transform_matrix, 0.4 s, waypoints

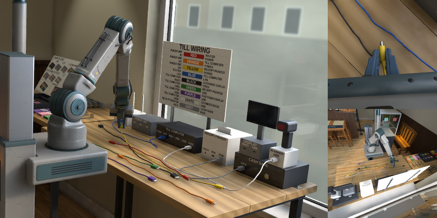R 506 308 879, 28 36 -89, 77 -64 -1, 11. Base. Camera -694 -1531 1410, 61 77 -19, 79 -61 7
matrix: 0.571 0.772 0.281 0.506 0.682 -0.636 0.361 0.308 0.457 -0.014 -0.889 0.879; gripper: 0.011
base: 0.000 0.000 0.000

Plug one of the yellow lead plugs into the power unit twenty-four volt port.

matrix: 0.809 0.421 0.410 0.546 0.373 -0.907 0.194 0.297 0.454 -0.004 -0.891 0.882; gripper: 0.000
